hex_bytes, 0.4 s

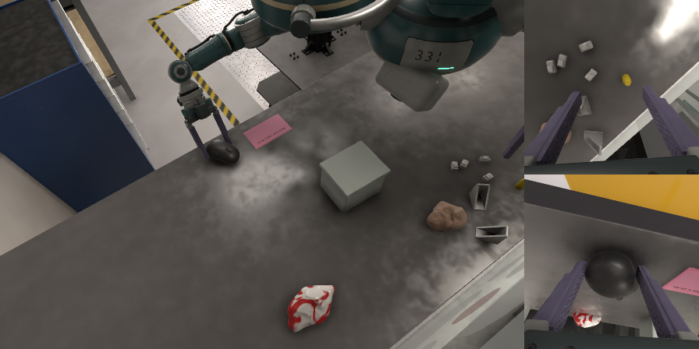R -206 758 582, 29 81 -50, 79 9 61, 66. L 537 668 439, 0 100 0, 98 0 -21, 80. Camera 781, -8 84 54, 100 10 0

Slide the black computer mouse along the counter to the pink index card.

800800800800800800004800800800800800800000
